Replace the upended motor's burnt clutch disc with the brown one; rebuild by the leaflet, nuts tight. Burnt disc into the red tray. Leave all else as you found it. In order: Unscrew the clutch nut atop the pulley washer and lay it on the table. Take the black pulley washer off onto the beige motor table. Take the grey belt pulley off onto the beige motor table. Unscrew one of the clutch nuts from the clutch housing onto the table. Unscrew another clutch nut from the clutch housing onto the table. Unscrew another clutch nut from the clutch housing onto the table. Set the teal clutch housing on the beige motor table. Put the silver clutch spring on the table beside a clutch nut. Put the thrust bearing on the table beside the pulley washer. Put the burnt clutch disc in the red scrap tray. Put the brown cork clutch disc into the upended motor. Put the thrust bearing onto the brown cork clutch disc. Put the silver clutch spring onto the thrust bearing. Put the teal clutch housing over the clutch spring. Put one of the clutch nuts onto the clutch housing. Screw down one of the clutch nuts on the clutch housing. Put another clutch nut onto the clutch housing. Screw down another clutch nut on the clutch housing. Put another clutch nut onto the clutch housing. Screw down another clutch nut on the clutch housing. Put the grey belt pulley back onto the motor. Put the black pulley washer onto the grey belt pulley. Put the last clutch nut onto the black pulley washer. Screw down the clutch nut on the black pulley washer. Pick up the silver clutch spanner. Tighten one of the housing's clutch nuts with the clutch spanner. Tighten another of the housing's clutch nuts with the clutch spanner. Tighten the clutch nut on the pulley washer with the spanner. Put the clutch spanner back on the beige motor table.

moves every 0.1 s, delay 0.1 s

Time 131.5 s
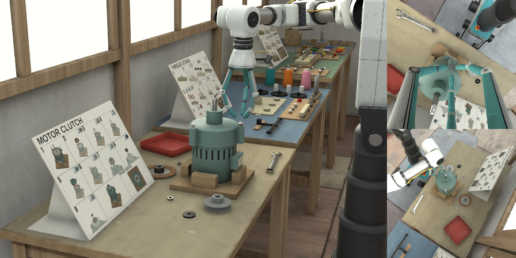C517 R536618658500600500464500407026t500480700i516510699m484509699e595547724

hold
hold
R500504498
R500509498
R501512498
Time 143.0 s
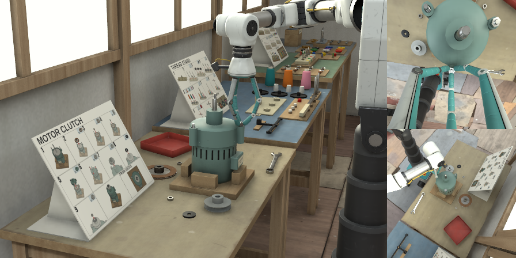C517 R536623658501600500558500581012t500488699i511507700m489506699e594545724

R500499499500436500500
R500499499500436501500
R500499499500437501500e504496502
R500499499500437500500
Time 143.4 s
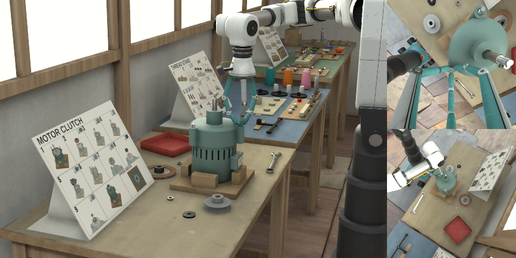C517 R536623658500600500484500599012t500488699i511507700m489506699e594544724

R500500499500436500500
R500500499500436500500
R500499499500436500500e502494501
R500499499500437500500
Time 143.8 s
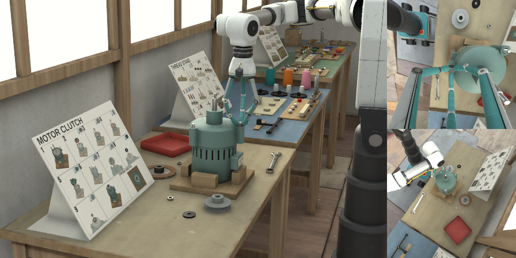C517 R536623658500600500419500558012t500487699i511506700m489506699e594543724

R500500499500437500500
R500500499500440500500
R500500499500458500500
R500500498500478500500
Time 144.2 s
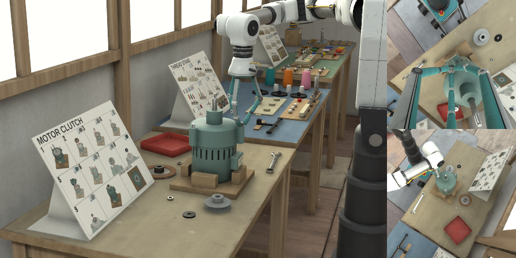C517 R536623658500600500401500486012t500487699i511506700m490506699e594541725

Ri484492494m514495495
hold
hold
R500500498501503500500t500508497i488494495m510495496
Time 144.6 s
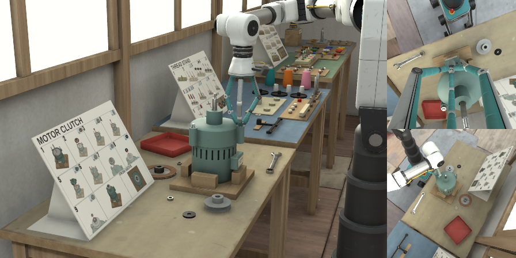C517 R536623658500600500406500467012t500487699i511506700m490506699e594541725

R500500499501506500500t500503499i496498499m504498499
R500499499500515500500t500499500i501500500m499500500
R501500499500526500500t500499500i501501500m499501500
R501500498500541500500t500499500i501502500m498501500
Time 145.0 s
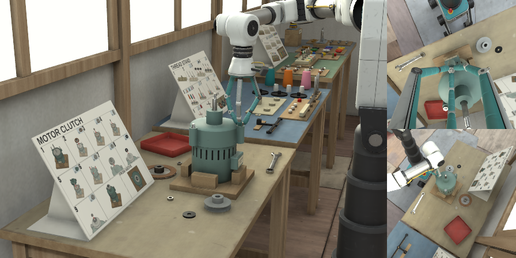C517 R536623658500600500403500474014t500486699i513506700m489506699e594542724

R501500498500553500500t500498500i501502500m498501500e503500501
R501499498500560500500t500495500i505503500m495503500
R501499499500562500500t500494500i504502500
R501499499500563500500t500497500
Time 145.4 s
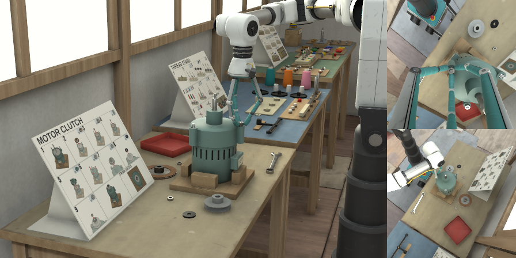C517 R536624658500600500405500531021t500483699i515508700m486508699e593542724

R501499499500564500500
R500499499500564500500t500501500e504502501
R500499499500564500500i500500499
R501499499500563500500
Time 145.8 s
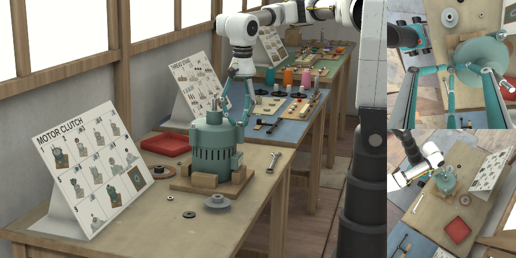C517 R536623658500600500455500589027t500480699i518510700m483510699e594543724

R501499499501563500500
R501499499501563500500e503502501
R500499498500564500500
R500500498500564500500
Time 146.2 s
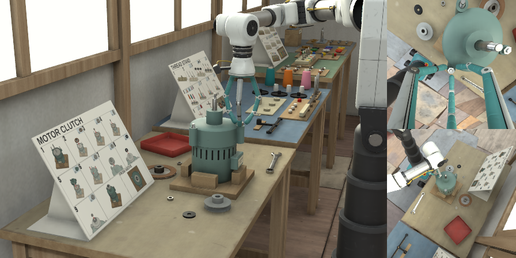C517 R536623658500600500530500595027t500480699i517509699m483510699e594544724

R501500498500564500500
R501500499500563500500e504501501
R501499499501563500500
R501498499501564500500
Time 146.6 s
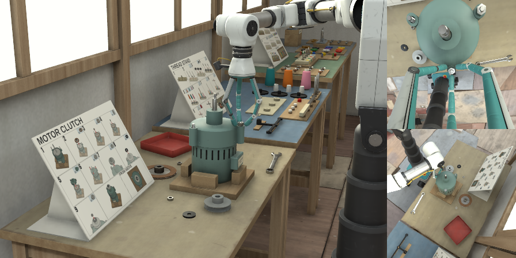C517 R536624658500600499589500546027t500480699i517509699m483510699e595546724

R501499498500564500500
R501499498500564500500
R501500499500563500500e504502501
R501499499500563500500
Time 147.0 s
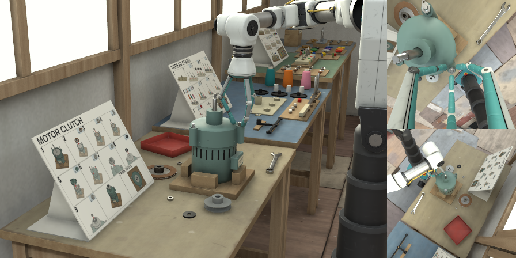C517 R536623658500600499595500470027t500480699i517509699m483510699e595547724

R500499499500563500500
R500499498500564500500
R500499498500564500500
R501499498500564500500e503503500
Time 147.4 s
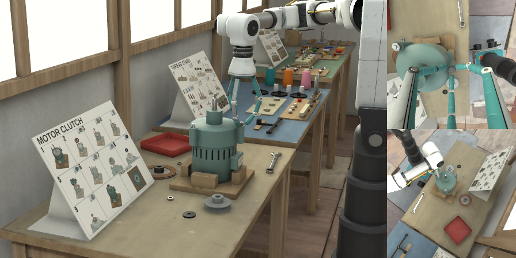C517 R536623658500600499547500412027t500480699i517509699m483510699e595548724

R501499499500560500500
R501499499500542500500
hold
hold
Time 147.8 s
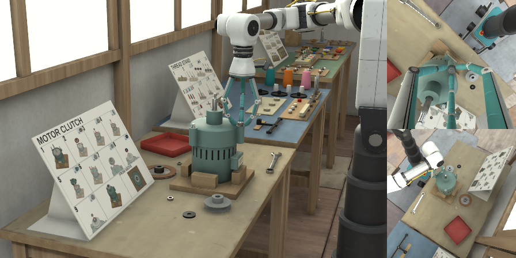C517 R536623658499600500478500402027t500480699i517509699m483510699e595549724

hold
hold
R501500499500498500500t500502500i498499500m502498500
R501500499500494500500t500505500i496498500m504497500
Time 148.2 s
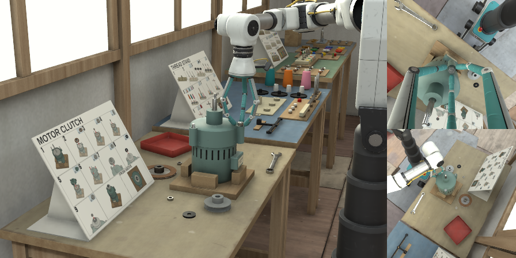C517 R536623658499600500473499404027t500480699i517509699m483510699e595549724

R501500499501485500500
R500499499501475500500t500505500i496498500m504498500
R500499498500460500500t500505500i496498500m504498500e501495501
R500499498500448500500t500505500i496498500m504498500
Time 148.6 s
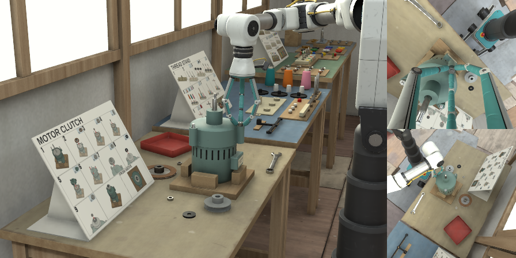C517 R536624658500600500494500400016t500486699i513508699m488507699e595549724

R501499499500440500500t500502499i498499499m502499499
R501499499500437500500t500506498i493495497m507496497
R501499498500436500500t500509496i488492495m513493495
R501499498500436500500t500511496i487491495m515493494e502495501
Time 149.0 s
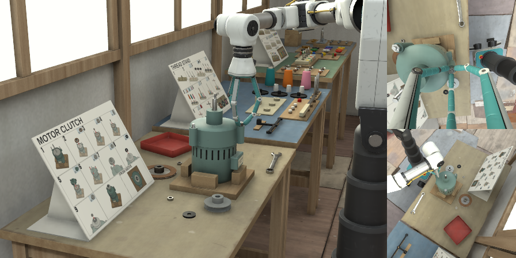C517 R536624658500600500562500421014t500487699i512508699m488506699e595548724

R501499498500436500500
R501499499500436500500
R501499499500437500500
R501499499500437501500
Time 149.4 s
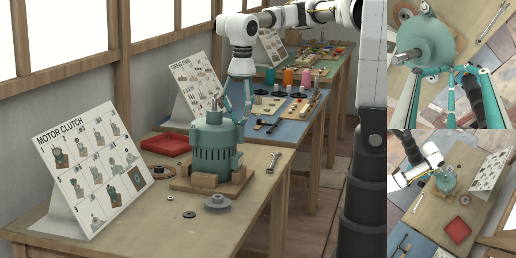C517 R536624658500600499599499488013t500488699i511507699m489506699e595546724

R501499499500437501500e503493502
R501499499500436501500
R500499499500436500500
R500499499500436500500
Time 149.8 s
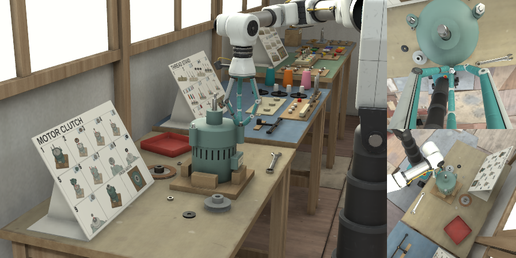C517 R536624658500600500579500561013t500488699i512507699m489506699e594545724

R500499499500436500500
R500499499500437501500
R500499499500437501500e503496501
R500499499500437500500
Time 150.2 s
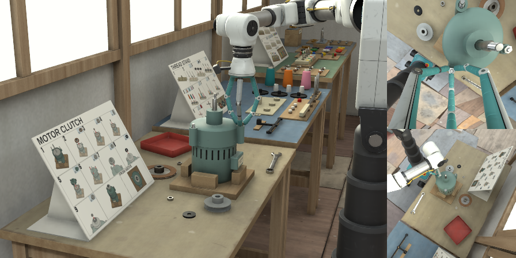C517 R536623658500600500513500599013t500488699i511507699m489506699e594544724

R500499499500436500500
R500499499500436500500
R500499499500436500500e503496502
R500499499500436500500
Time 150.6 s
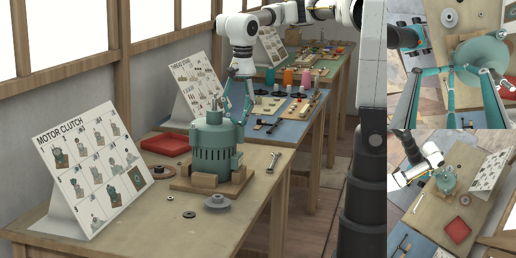C517 R536623658500600500439500580013t500488699i511507699m489506699e594543724

R500499499500436500500
R500500499500437500500
R500500499500437501500e503496501
R500499498500440500500
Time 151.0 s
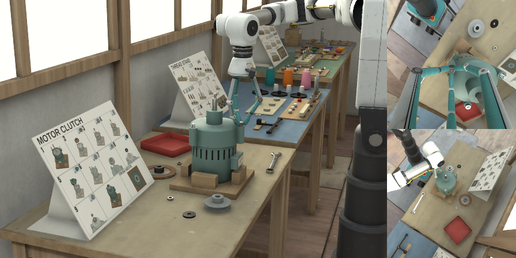C517 R536623658500600500401500514013t500487699i512506699m489506699e594542724

R500499498500458500500
R500500498500478500500
hold
hold
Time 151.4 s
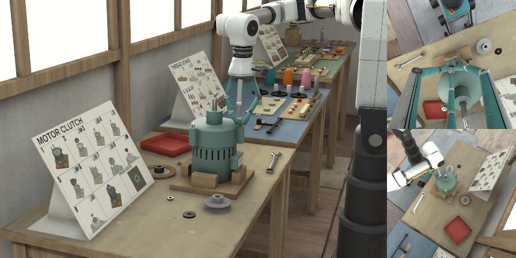C517 R536623658500600500405500467013t500487699i512506699m489506699e594541724

hold
R500499499500503500500t500508497i491495496m509495496
R500499498500507500500t500503499i497498499m503498499
R500499498500515500500t500499500i501500500m499500500
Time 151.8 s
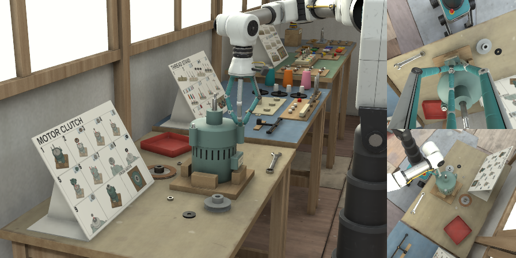C517 R536623658500600500405500468013t500487699i512506699m489506699e594541724

R501500498500526500500t500499500i501501500m499501500
R501500499500540500500t500499500i501502500m498501500
R501499499500553500500t500498500i502502500m498501500
R501499499501560500500t500496500i503502500m497502500e503501501
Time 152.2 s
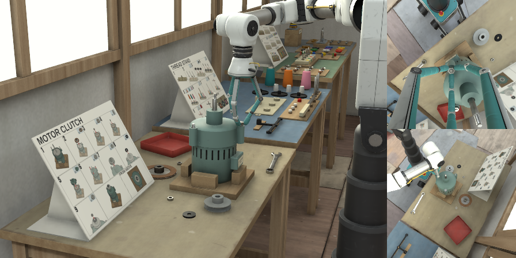C517 R536624658500600500400500504017t500485699i513507699m487507699e594542724

R501499499501563500500
R501499498500563500500i502501500m497501500
R501500498500563500500t500499500i501501500m498501500
R501500499500564500500e503500501
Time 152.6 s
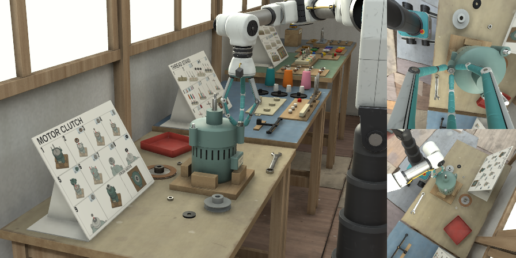C517 R536623658500600500431500572024t500481699i516509699m484509699e594543724

R500499499500564500500
R500499499500564500500
R501499499500563500500
R501499499501563500500
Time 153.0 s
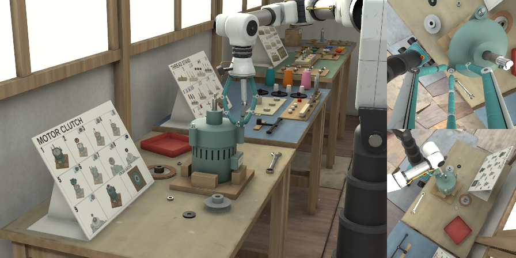C517 R536623658500600500492500600026t500481699i517509699m483510699e594543724

R501499499501563500500
R500499498500564500500
R500499498500564500500e505502502
R501500499500564500500
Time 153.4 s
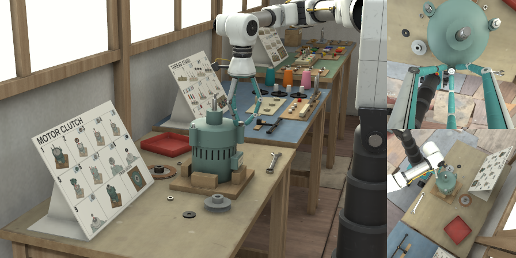C517 R536623658500600499572500570026t500481699i517509699m483510699e594545724

R501499499501563500500
R501499499501563500500
R501499498500564500500e504501501
R501500498500564500500
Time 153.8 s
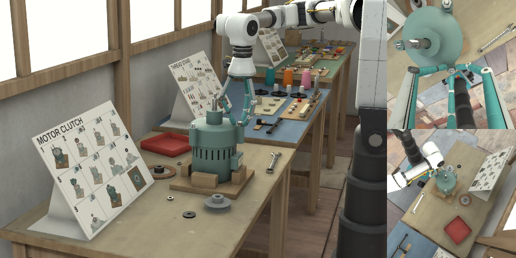C517 R536623658500600500600500499026t500481699i517509699m483510699e595546724

R501500499500564500500
R501499499500563500500
R500499499500563500500
R500499498500564500500
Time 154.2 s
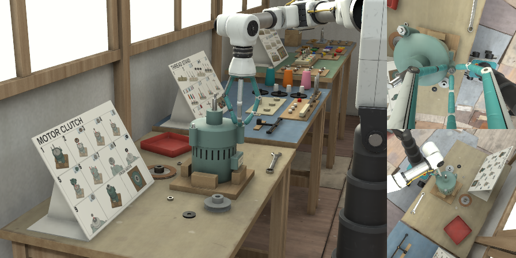C517 R536623658500600499570500429026t500481699i517509699m483510699e595547724

R501500498500564500500e503501501
R501499499500564500500
R501499499500560500500
R500499499500542500500
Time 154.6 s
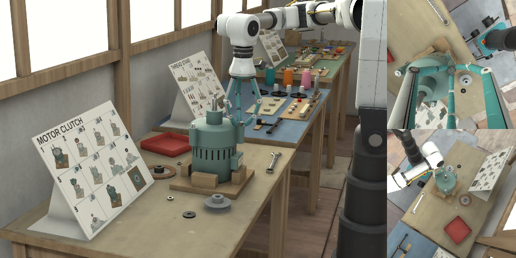C517 R536624658499600500500500400026t500481699i517509699m483510699e595548724

hold
hold
hold
hold
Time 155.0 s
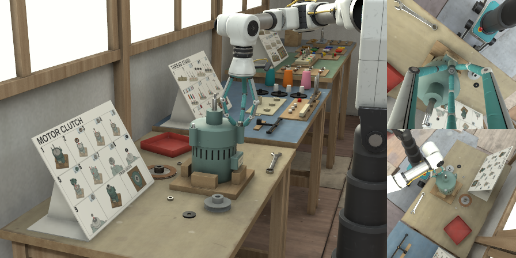C517 R536624658499600500473500404026t500481699i517509699m483510699e595549724

R501499498500498500500t500504500i496498500m504498500
R501499498500494500500
R501499498500485500500t500504500i496498500
R501499499501475500500t500504500i496498500m504498500
R501499499501460500500t500504500i496498500
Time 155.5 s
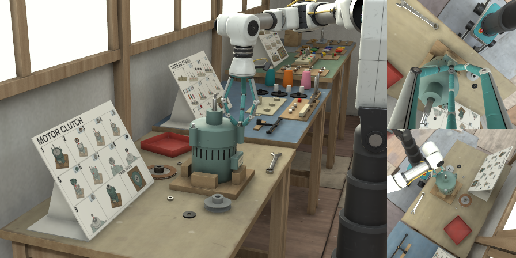C517 R536624658500600500480499402018t500485699i513507699m487508699e595549724

R501499499500447500500t500499500i501500500m504498500e502494501
R501499499500440500500t500503499i496496498m504498498
R501499499500437500500t500508497i491493496m509495496
R501499499500437500500t500512496i486490494m514493494
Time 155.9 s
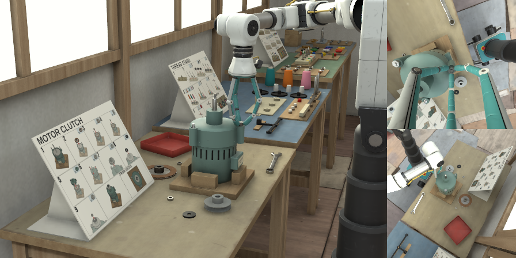C517 R536623658500600500528500404016t500485700i512508700m488507700e595548724

R501499499500436500500
R501499499500436500500t500510497
R501499498500436500500e501494501
R501499498500437500500
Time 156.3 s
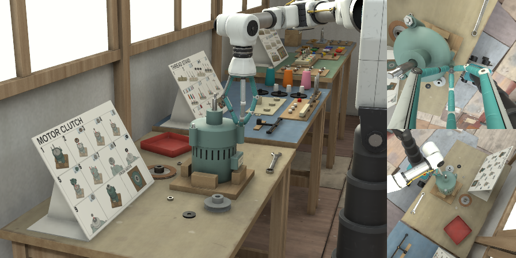C517 R536623658500600499592500460013t500487699i511507699m488506699e595547724

R501498498500437501500
R501498499500436501500
R501499499500436501500
R501499499500436500500
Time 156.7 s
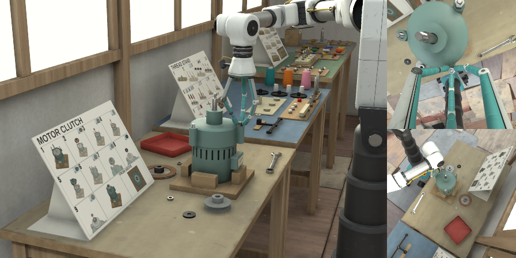C517 R536623658500600500593500536013t500487699i511506699m489506699e595545724

R501499499500437500500e502495501
R501499499500437500500
R501499498500436500500
R501498498500436500500
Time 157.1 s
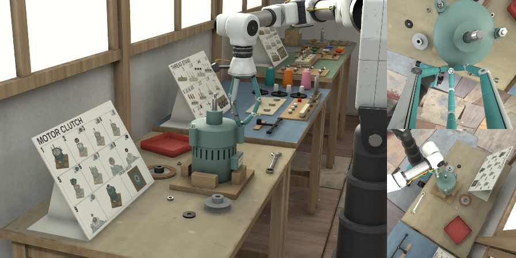C517 R536623658500600500541500591013t500487699i511506699m489506699e594544724

R501499498500436500500
R501499499500437500500e502495501
R501499499500436500500
R501499498500436500500
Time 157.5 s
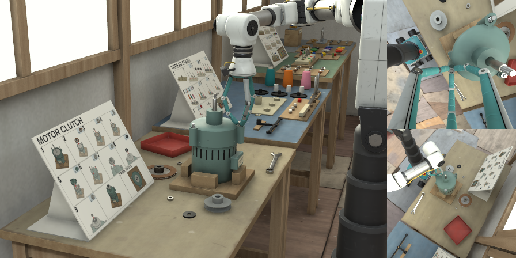C517 R536623658500600500465500594013t500487699i511506699m489507699e594544724

R501498498500436500500i487493495
R501498498500437500500
R501499499500437500500e503494502
R501499499500436500500
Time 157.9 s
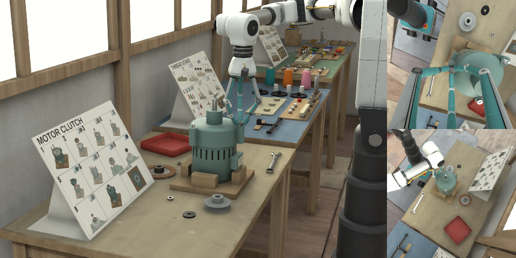C517 R536623658500600500409500542013t500488699i511507699m489507699e594543724

R501499498500440500500
R501499498500458500500
R501499498500479500500
Rt500505498i492494497m509495497
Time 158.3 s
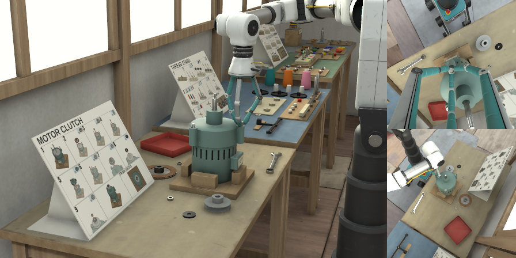C517 R536623658500600500404500473013t500488699i511507699m489507699e594541725

hold
hold
R501499499500502500500t500504499i494496498m507496498
R501499499500506500500t500502499i498499499m503499499
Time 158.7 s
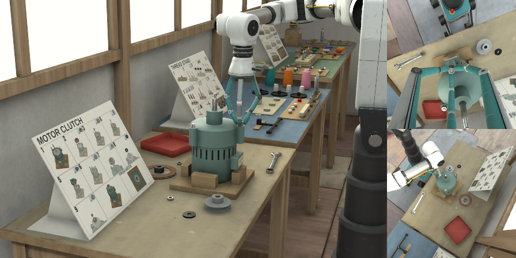C517 R536623658500600500405500467014t500487699i511507699m488507699e593541724

R501499499500515500500t500499500i501500500m499500500
R501499498500526500500i501501500m499500500
R501499498500540500500t500498500i501501500m498500500
R501499499500552500500t500497500i502501500m498501500
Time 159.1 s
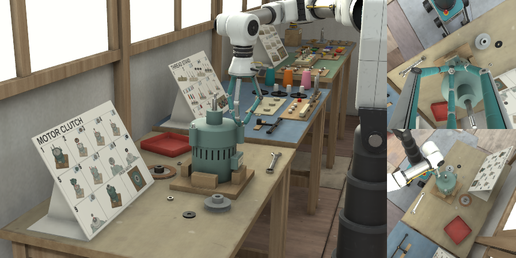C517 R536623658500600500401500489017t500486699i512508699m487508699e594541725

R500499499501560500500t500496500i503502500m497502500e503502501
R500499499501563500500
R500499498500564500500i502501500
R501500499500564500500t500499501i502500500e505501502
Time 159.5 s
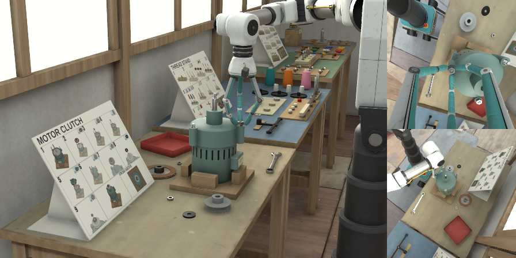C517 R536623658500600500418500557024t500482699i515510699m484509700e594542724

R501499499500563500500t500499501m499500500
R501499499500563500500i501500500
R501499499500563500500t500499500
R501499499501564500500
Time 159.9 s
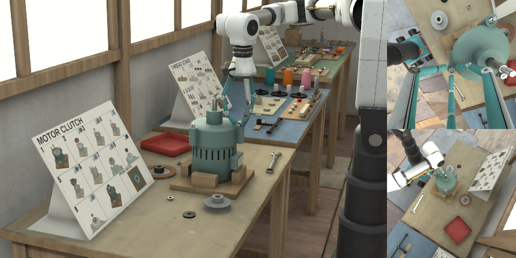C517 R536623658501600500482501598026t500481700i517510699m483510700e594543724

R501499499501564500500
R500499498501564500500e502500501
R500499498500563500500
R501500499500563500500
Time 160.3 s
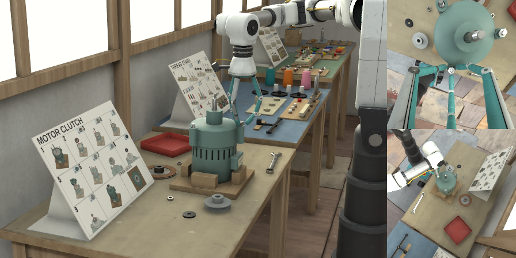C517 R537623658501600500557500582027t500480700i517510699m483510700e594545724

R501499499500564501500
R501499499501564500500
R501499498501564500500
R500499498500563500500e503501501
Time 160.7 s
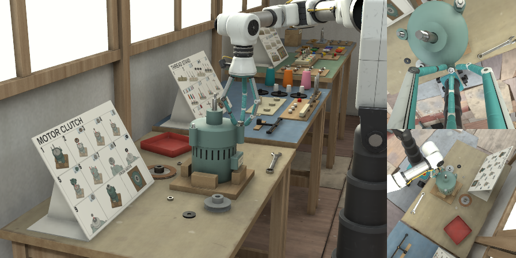C517 R537623658500600500598500518027t500480700i517510699m483510700e595546724

R500500498500563500500
R501499499500563500500
R501499499500564500500
R501499499500564500500
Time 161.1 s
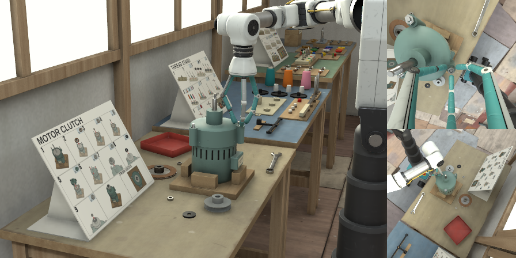C517 R536623658500600500583500444027t500480700i517510699m483510700e595547724

R501499499500564500500e504501501
R500500499500564500500
R500499498500563500500
R500500498500560500500
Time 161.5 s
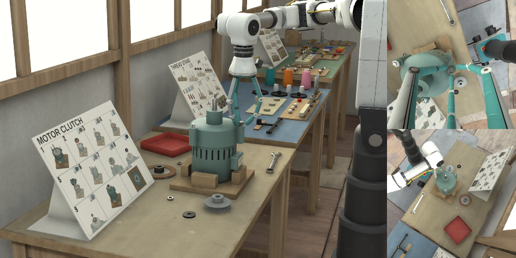C517 R536623658500600500528500404027t500480700i517510699m483510700e595548724

R501499499500542500500
hold
R501499499
hold
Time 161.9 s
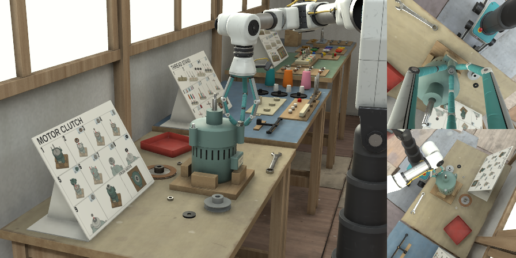C517 R536623658499600500473500404027t500480700i517510699m483510700e595549724

hold
R500499498500498500500t500503500i498499500m503499500
R500499498500494500500t500505500i496498500m505498500
R500499499500485500500t500505500m505498500
R501499499500474500500t500505500i496498500m505497500
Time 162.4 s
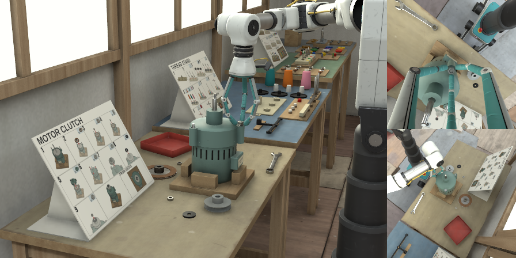C517 R536623658500600500475500403022t500483700i515509699m485509700e595549724

R501499499501459500500t500505500i496498500m504497500e502494502
R501499499501446500500t500500499i496498500m501499500
R501499498500438500500t500503499i498498499m505498498
R501499498500435500500t500507497i493495496m511495495
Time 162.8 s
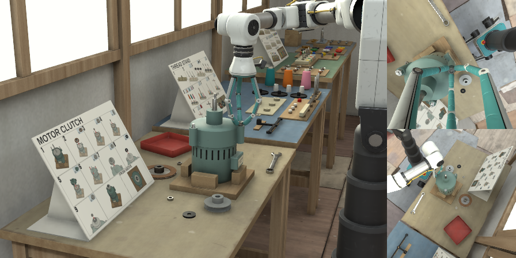C517 R536623658500600500519500402016t500486700i512508700m487507701e595548724

R500499499500434500500t500512496i488492495m516492494
R500499499500433500500t500513496i487492495m515492494e502495501
R501499499500433500500t500512496
R501499499500433500500
